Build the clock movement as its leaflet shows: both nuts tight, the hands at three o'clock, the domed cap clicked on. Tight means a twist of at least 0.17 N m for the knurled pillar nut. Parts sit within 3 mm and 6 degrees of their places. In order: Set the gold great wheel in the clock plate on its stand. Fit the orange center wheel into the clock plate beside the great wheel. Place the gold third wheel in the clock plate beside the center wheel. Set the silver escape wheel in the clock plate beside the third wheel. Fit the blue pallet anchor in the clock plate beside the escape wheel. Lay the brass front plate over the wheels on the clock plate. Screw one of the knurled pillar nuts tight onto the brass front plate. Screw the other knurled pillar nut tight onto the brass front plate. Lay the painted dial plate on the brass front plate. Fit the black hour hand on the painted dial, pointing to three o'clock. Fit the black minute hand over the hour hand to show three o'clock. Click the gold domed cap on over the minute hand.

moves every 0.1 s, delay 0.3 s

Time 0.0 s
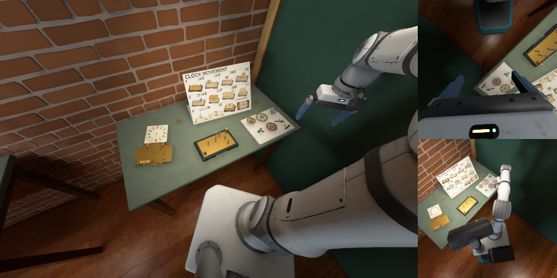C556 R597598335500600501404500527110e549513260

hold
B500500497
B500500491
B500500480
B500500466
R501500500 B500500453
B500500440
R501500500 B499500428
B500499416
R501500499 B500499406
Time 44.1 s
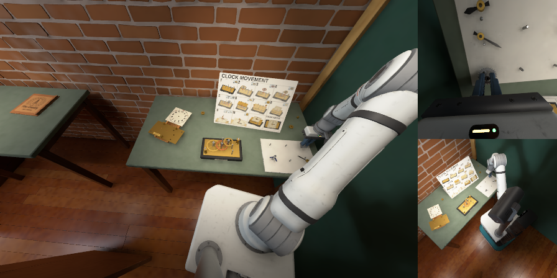C556 R634667352500600500400500509011e592540306

R469472498
R456477497
R448483497
R444488497
R444490497
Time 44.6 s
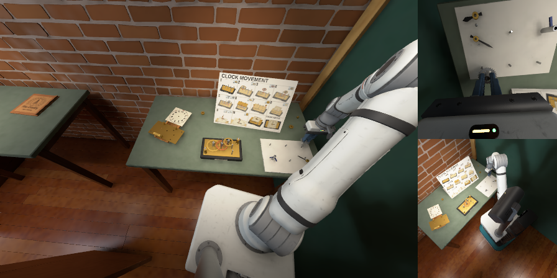C556 R628656352500600500400500509011e585533300

R444491497
R443492497
R443493497
R443494497
R444494497
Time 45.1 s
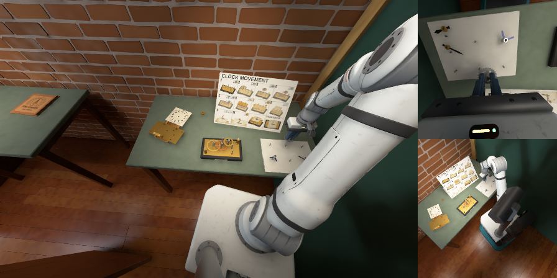C556 R601649351501600500400500509011e568524294

R443494497
R443495497
R443496498
R443497498500500500500
R443498498
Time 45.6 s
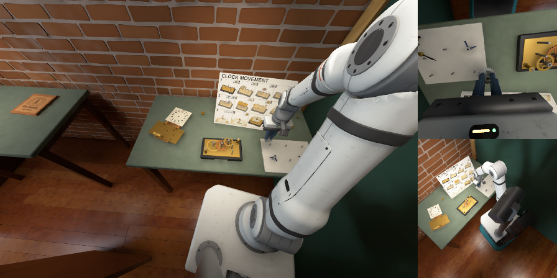C556 R572646349500600500400500509011e555519288

R446500498
R451503498
R462507498
R473510499
R487511500
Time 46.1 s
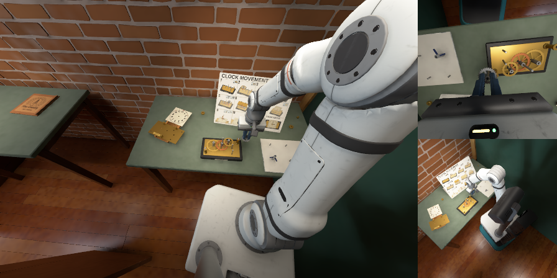C556 R544645348501600501400501509011e545517285

R495511500
R500507500
R500503500
hold
hold
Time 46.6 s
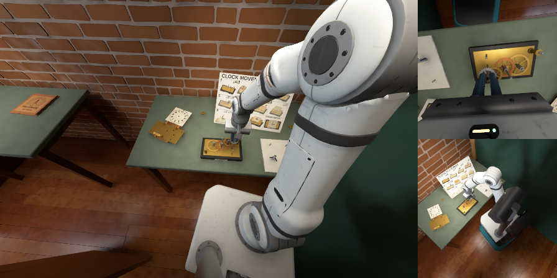C556 R532650347500600500400500509011e541519289

hold
R500501501
R501502502
R501504502500500501500
R500504501
R500504500
R500504500
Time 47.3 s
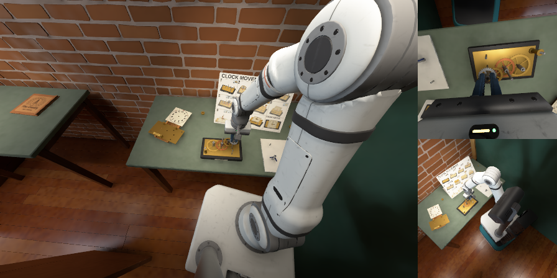C556 R532651347500600500400500509011e541519290

R500504500
R500504500
hold
R500501500
hold
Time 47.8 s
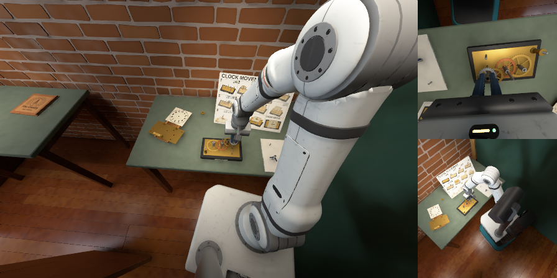C556 R532653348499600500400499509011e540520292

hold
R500505500
R500511500
R500519500
R500522500501500499500
R500519500
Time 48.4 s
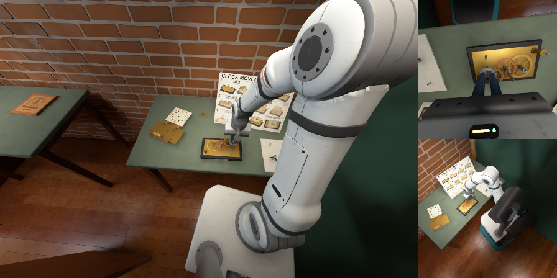C556 R532655348499600500400499509011e540521295

R500513500501500500516
R500506500
hold
hold
hold
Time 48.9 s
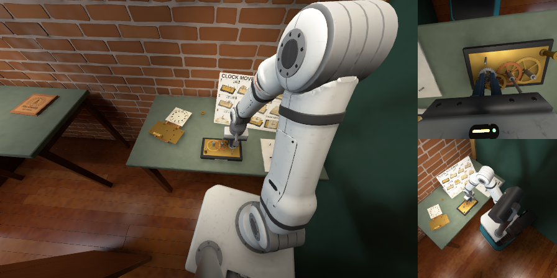C556 R532663348500600501400500508014e539524301

hold
R500499500
R500495500
R501489500500499500500
R502483499500496500500
R505480498500491500500
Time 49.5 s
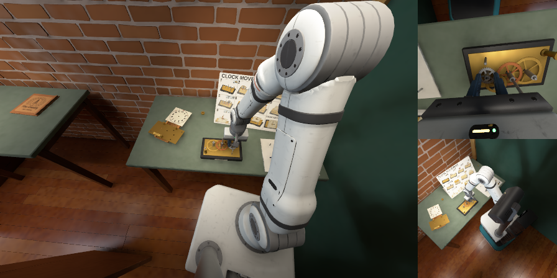C556 R532663348500600501400500509027e539524301

R511483497499484500500
R519488495499478500500
R528492493500472500500
R535494491500468500500
R540495490500465500500
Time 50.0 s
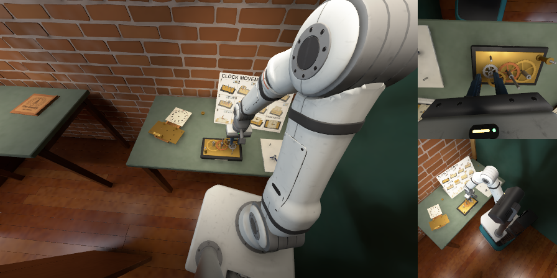C556 R535655347500600501400500492027e541521294

R543498489500463499500
R544500489500462499500
R544500489500463499500
R545501489500463500500
R546503488500463499500
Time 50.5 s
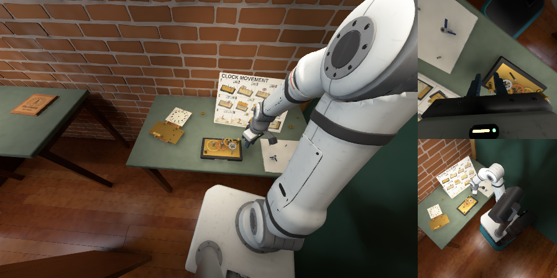C556 R554653342499600501421500439027e548519289

R544505489500463499500
R539506490500464499500
R533506492500468499500
R527506493500472499500
R521508495500477499500
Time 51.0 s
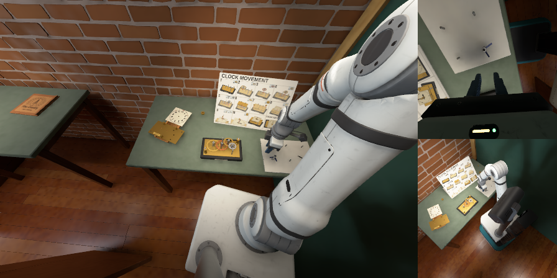C556 R576655337499600501474501404027e557519287

R516509497500482500500
R509509498500488500500
R504508499500493499500
hold
hold
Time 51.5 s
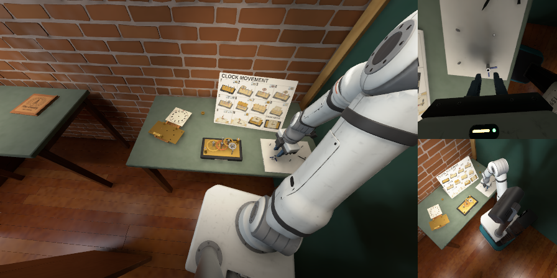C556 R588658334499600501515501401027e564521289

hold
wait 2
R499504500500500501500
R499509499500501501500
R499513500
R500515500
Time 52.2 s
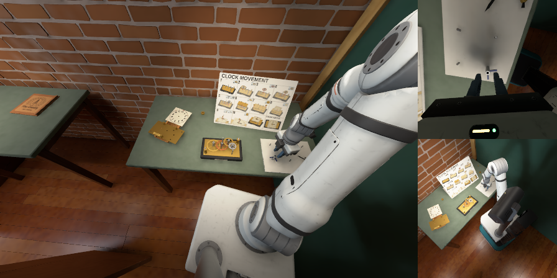C556 R588660334500600501519500402027e565522291

R499514500
R500511500500500500472
R500506499
hold
R500500500
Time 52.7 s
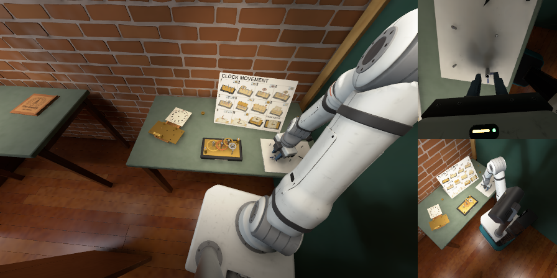C556 R588666334499600500518501402027e568525296

hold
hold
R500499500
R500494500
R500489500
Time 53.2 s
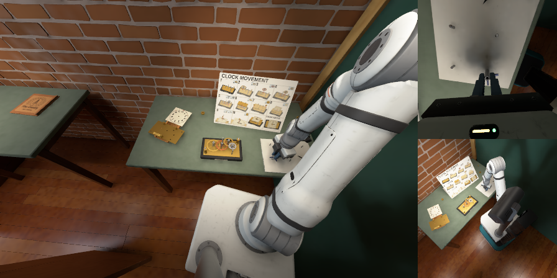C556 R588668333499600500518500402011e569526298

R500484500500503500500
R499483500500507500500
R498480501500514500500
R495478500499520500500
R490476501499526500500
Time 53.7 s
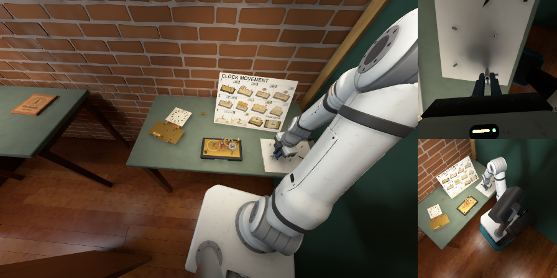C556 R588663334500600500515501401011e567524294

R484475501499530500500
R477475502500534500500
R472476502500537500500
R469479503500538500500
R467481503499538501500
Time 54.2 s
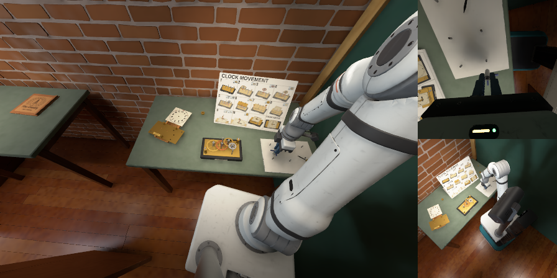C556 R583652334500600500474500403011e560519285

R464484503499538501500
R461487504500538500500
R461490504500538500500
R463493503500538501500
R465496503500538501500
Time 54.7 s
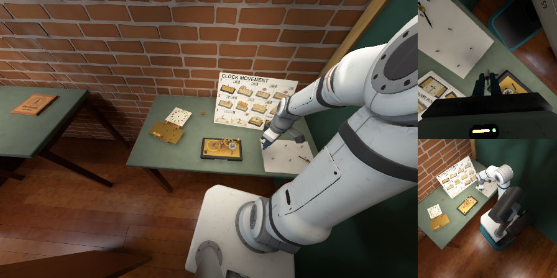C556 R566642335500600500420500439011e551515275

R466498503500538500500
R468501503500539500500
R470504503500539501500
R472508503500538501500
R473509503500536500500
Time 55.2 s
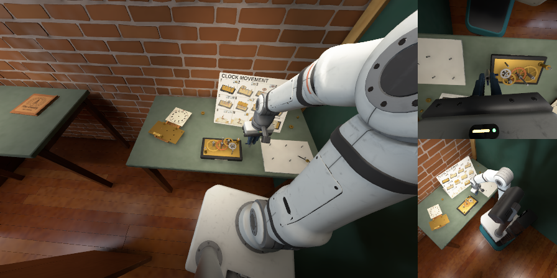C556 R548639337500600500400500501011e546514272

R477509502500533500500
R482508501500530501500
R487510501500524501500
R491512501500518500500
R495514500500511500500
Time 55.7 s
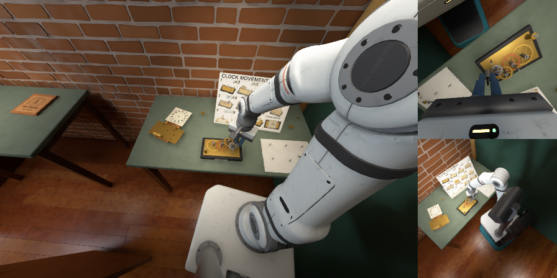C556 R535643338500600500419500559011e543515276

R498512500
R500507499
R500502500
hold
hold
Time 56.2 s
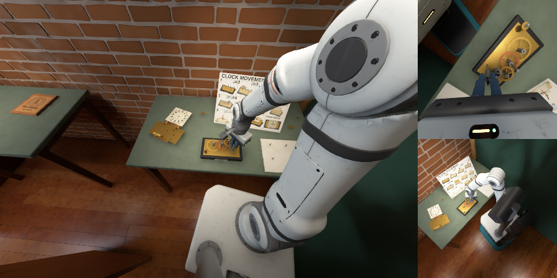C556 R531649338499600500435499576011e541517282

R500500500
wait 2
R500501500
R500502500
R500503500
R500503500501500499500
R500504500
R500504500
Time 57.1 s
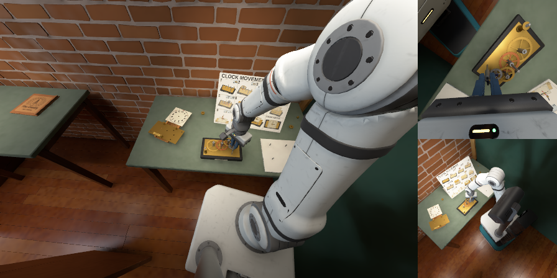C556 R531650338499600500435499576011e541517283

R500504500
R500504500
R500504500
R500504500
hold
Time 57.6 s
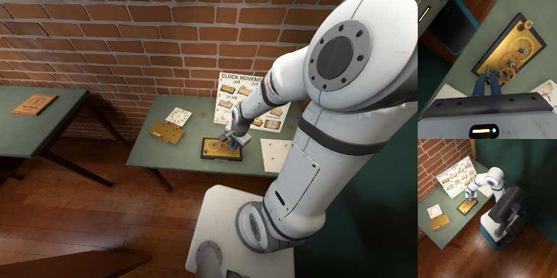C556 R531652338500600501435499576011e540518285

hold
hold
R500505500
R500511500
R500519499
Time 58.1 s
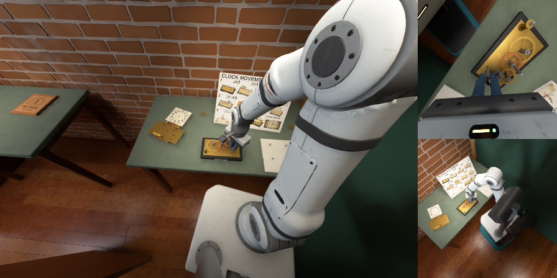C556 R531653339500600501435499576011e540518286

R501522499
R500519499
R500513500500500500516
R500506500
hold
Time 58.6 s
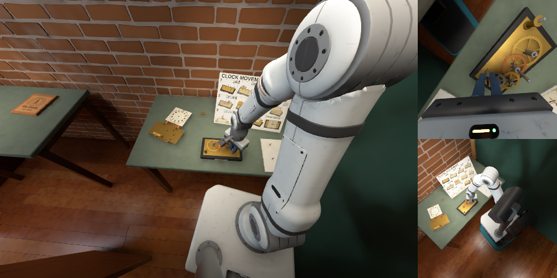C556 R531661338500600501435499576011e539520292

hold
hold
hold
R500499500
R500495500
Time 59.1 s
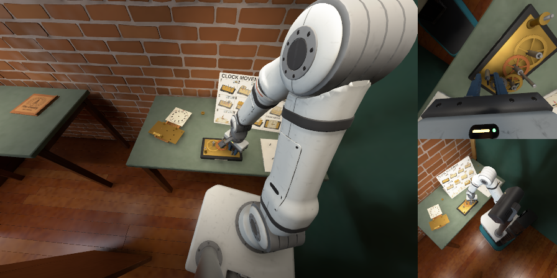C556 R531663338500600501435499576027e539522296

R500489500500499500500
R498480500500496500500
R495474501500491500500
R487474503500485500500
R477478505500480500500
R464485508500476500500
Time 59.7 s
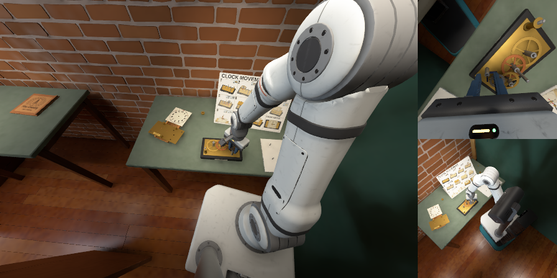C556 R531658338500600501432499573027e539520292

R455491509499474500500
R449497511499473501500
R448500512500473501540
R448502514500475501540
R449503515500477500540
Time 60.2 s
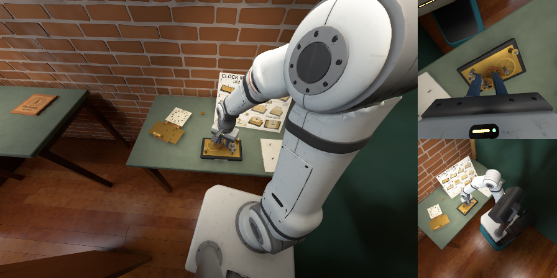C556 R515649342500600501410500543027e536518286

R449505518500477500540
R448505519500475501540
R448506521500474501540
R448506521500474501540
R449506522500474500540
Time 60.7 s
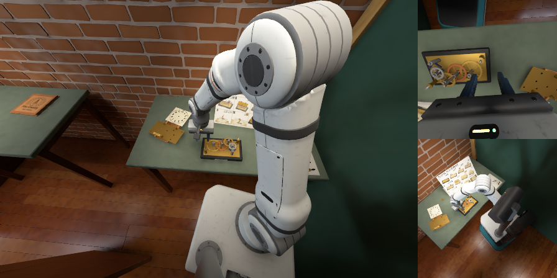C556 R489651349500600501400500501050e523523293

R450506523500474501537
R453507523500475501500
R456507524500475501500
R456508525500474500500
R456509527500472500500
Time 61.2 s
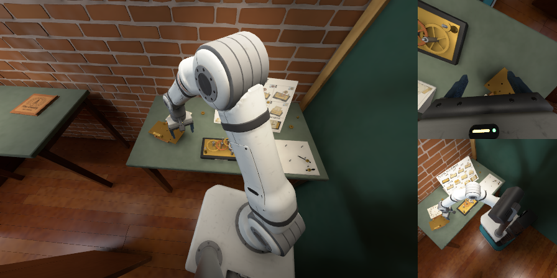C556 R463653360500600500410500456095e509534303

R460510526500473500500
R467510522500475501500
R474512518501480501500
R479513514501485501500
R486513509500490500500
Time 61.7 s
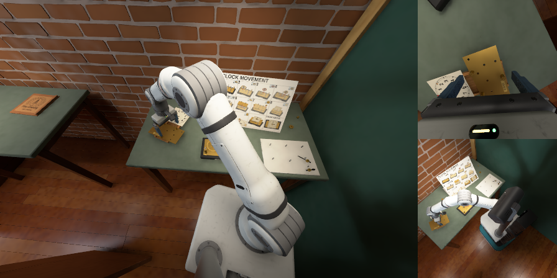C556 R442658373500600499440500420110e495549313

R493510504500494500500
R498506501
R500502500
hold
hold
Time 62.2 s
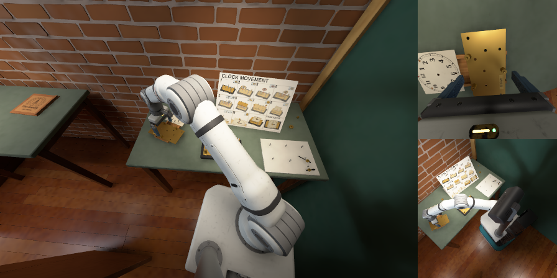C557 R434664378500600500458500409110e489560318

hold
R500503500
R500507500
R500514501
R500518501
R500518500
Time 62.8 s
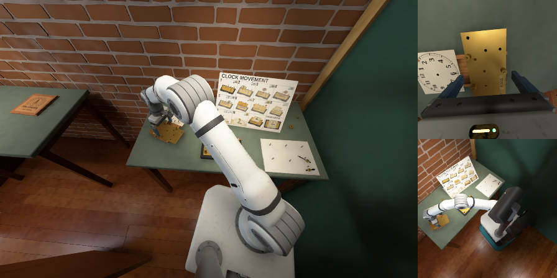C556 R434664378500600500457500410110e489560318

R500514500
R500511500
R500509500
hold
hold
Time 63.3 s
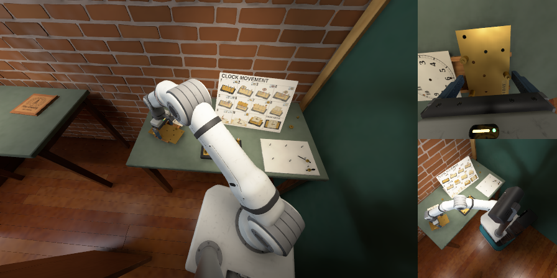C556 R434672378500600500457500410110e487564320

hold
R500500500500500501460
R500500500500500501460
R500500500500500500460
R500499500500500500490
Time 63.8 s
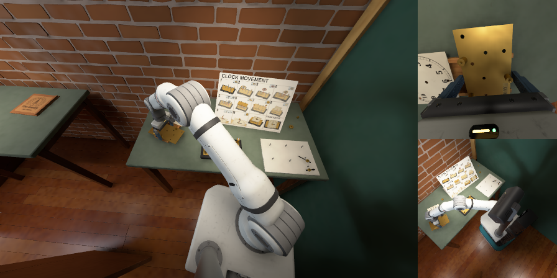C556 R434674378500600500457500410110e487565321

R500497500500500500490
R500492500501500500490
R503483500501499500500
R508472501500498500500
R520465503500496500500
R534466506500495500500
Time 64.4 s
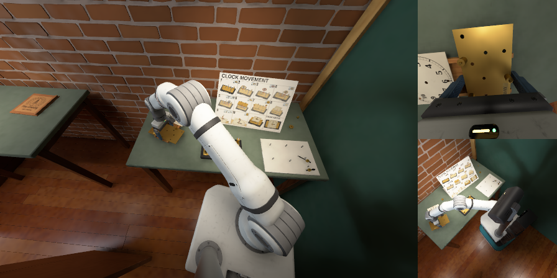C557 R434674378499600500457500410105e487565320

R546471508500494500500
R552477508500494500500
R554481506500494500500
R555483503500495500500
R555484499500495499500
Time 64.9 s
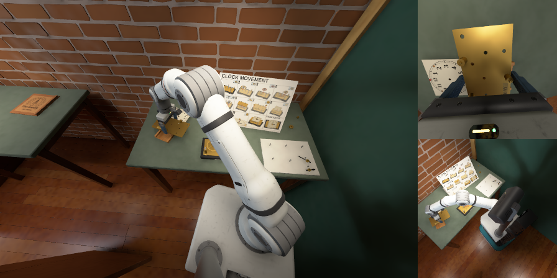C556 R446660380499600500464500407105e496553318

R555485496500495499500
R555485494500494500500
R555485493500494500500
R555486491500494500500
R554488488500494499500
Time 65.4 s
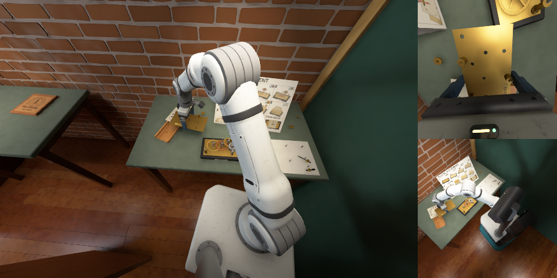C557 R474652381499600501473500404105e512540315

R553489484499494499500
R552490481499494499500
R547493481500494500500
R541496483500494500500
R529500487500496500500
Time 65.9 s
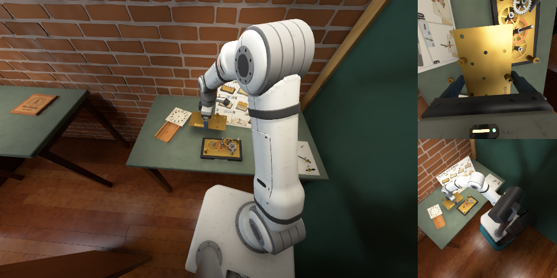C557 R501647376499600500484500401105e527530308

R517504492500498499500
R507505496500499499500
hold
R500499500
hold
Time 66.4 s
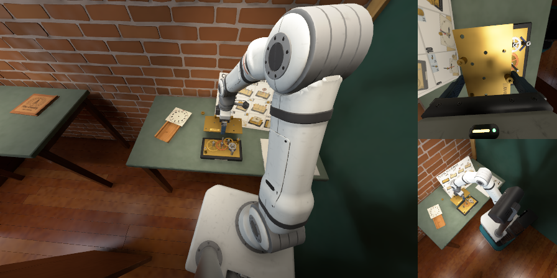C556 R519647369499600500492500400105e535525302

hold
hold
R500498495
R499498488
R498498476
R497497468
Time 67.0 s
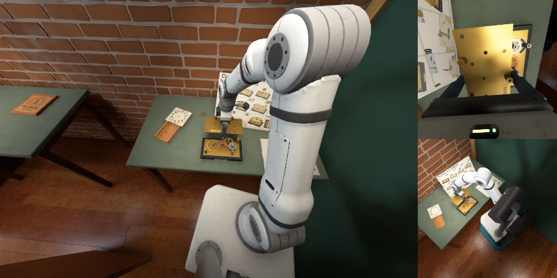C557 R520648369500600500493500400105e535526302

R496498462
R496498463
R498500472
R499501483
R500501493
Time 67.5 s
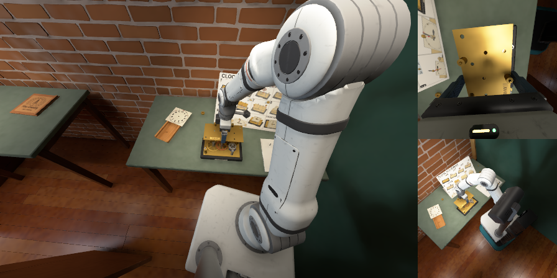C556 R518648355500600501493501400105e535522295

hold
hold
R500498500
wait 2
R500499500
R499500500
